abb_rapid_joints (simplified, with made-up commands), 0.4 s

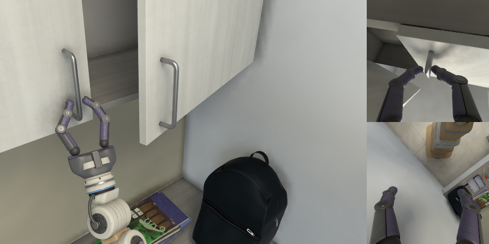R joints 148 20 -121 104 -70 50 78, 348 -198 1361, 0 0 -100, 0 100 0, 126, tips 0 -74 146, 0 74 147. L joints -2 49 23 99 34 9 -53, 395 667 1533, 54 33 78, -52 85 0, 17, tips 0 15 146, 0 -18 147. Torso joints 719. Camera -207 466 1860, 86 -2 -51, 1 -100 5
T_ROB_R: MoveAbsJ [147.7,19.8,-120.9,103.7,-70.2,49.9,77.8], v10, fine, tool0;
T_ROB_R: g_MoveTo 126.1;
T_ROB_R: Set_thumb [0.0,-74.4,146.1];
T_ROB_R: Set_index [0.0,73.6,146.7];
T_ROB_L: MoveAbsJ [-1.9,48.6,23.4,99.2,33.6,8.7,-52.7], v10, fine, tool0;
T_ROB_L: g_MoveTo 16.5;
T_ROB_L: Set_thumb [0.0,15.4,146.3];
T_ROB_L: Set_index [0.0,-17.7,146.6];
Set_torso [719.2];

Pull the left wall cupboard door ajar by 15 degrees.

T_ROB_R: MoveAbsJ [147.7,19.7,-121.0,103.6,-70.3,50.0,77.7], v10, fine, tool0;
T_ROB_L: MoveAbsJ [-1.9,48.8,23.4,99.5,33.2,7.6,-52.7], v10, fine, tool0;
T_ROB_L: g_MoveTo 0.9;
T_ROB_L: Set_thumb [0.0,6.0,146.4];
T_ROB_L: Set_index [0.0,-10.0,146.6];
